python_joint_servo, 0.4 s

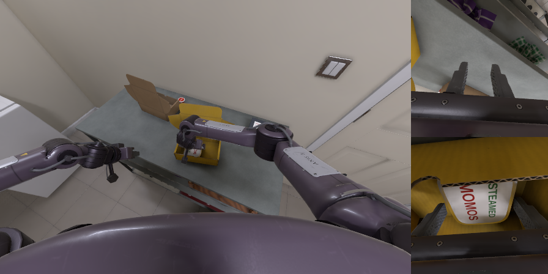R joints 63 -1 -92 62 -65 -45 155, 531 61 39, 40 -8 -91, 18 98 0, 106. L joints 66 90 -95 122 -35 -23 116, 436 342 129, 48 -8 -87, -8 99 -13, 36. Torso joints 857. Base. Head -1 55. Camera 128 3 707, 57 -1 -82, -1 -100 0
right.servo_j([1.105, -0.022, -1.605, 1.088, -1.136, -0.791, 2.713])
right.gripper.move(0.106)
left.servo_j([1.149, 1.568, -1.655, 2.136, -0.613, -0.399, 2.021])
left.gripper.move(0.036)
torso.move(0.857)
base.move(0.000, 0.000, 0.000)
head.move(-0.015, 0.958)

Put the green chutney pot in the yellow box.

right.servo_j([1.178, 0.142, -1.473, 1.381, -1.427, -0.801, 2.904])
left.servo_j([1.150, 1.568, -1.653, 2.138, -0.616, -0.400, 2.024])
head.move(-0.013, 0.959)
